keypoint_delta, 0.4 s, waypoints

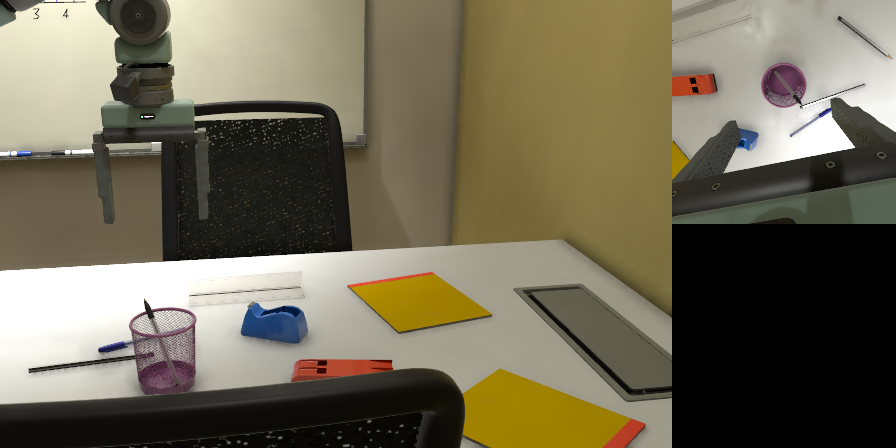R -238 284 944, 0 100 0, -99 0 -15, 110. Base. Camera 535, 0 31 95, 100 0 0

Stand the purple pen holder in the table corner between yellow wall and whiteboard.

R500648490485501543514501457 B500500500
